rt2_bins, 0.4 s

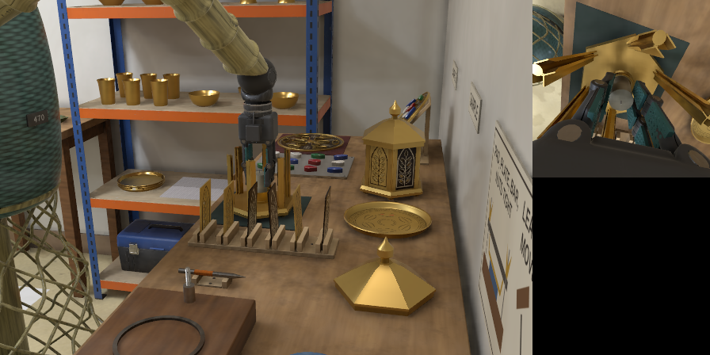R 626 221 85, 1 -1 -100, 99 14 1, 31. Base. Camera 1130 -951 502, -37 88 -31, 93 38 -2

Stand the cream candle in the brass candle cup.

0 128 127 127 128 128 128 194 128 128 128
